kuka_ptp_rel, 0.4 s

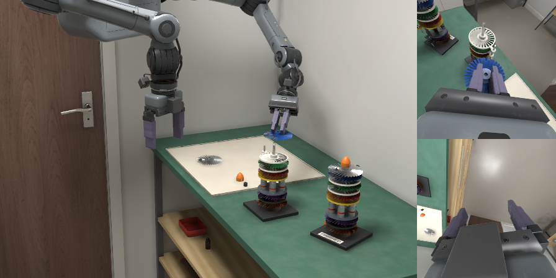R joints 103 47 -116 107 -71 3 149, 463 -266 356, 0 0 -100, 0 -100 0, 94. L joints 57 70 -97 93 -20 27 -138, 452 294 235, 25 -73 -64, -95 -32 -1, 19. Torso joints 779. Base. Camera 1518 -1387 893, -59 73 -33, 78 63 0

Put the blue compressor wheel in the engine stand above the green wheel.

L: PTP_REL {A1 12.09, A2 -12.79, A3 -3.69, A4 -7.48, A5 -14.03, A6 7.21, A7 -6.66}
L: GRIP(0.4)
